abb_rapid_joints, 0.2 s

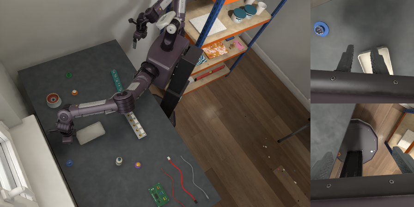R joints -24 143 64 142 -58 44 -165, 286 -112 186, 0 0 -100, 0 -100 0, 110. L joints 15 121 -46 79 -64 34 109, 266 701 104, 3 2 -100, 60 -80 0, 31. Torso joints 617. Base. Camera -180 996 1489, 9 -49 -87, -87 -47 18
T_ROB_R: MoveAbsJ [-24.3,142.8,63.5,141.5,-58.5,44.0,-165.3], vmax, fine, tool0;
T_ROB_R: g_MoveTo 110.0;
T_ROB_L: MoveAbsJ [14.5,120.7,-45.9,79.4,-64.2,33.8,108.9], vmax, fine, tool0;
T_ROB_L: g_MoveTo 30.7;
Set_torso [617.3];
Set_base [0.0,0.0,0.0];

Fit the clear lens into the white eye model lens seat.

T_ROB_L: MoveAbsJ [13.2,118.0,-50.1,70.2,-62.5,36.5,105.4], vmax, fine, tool0;
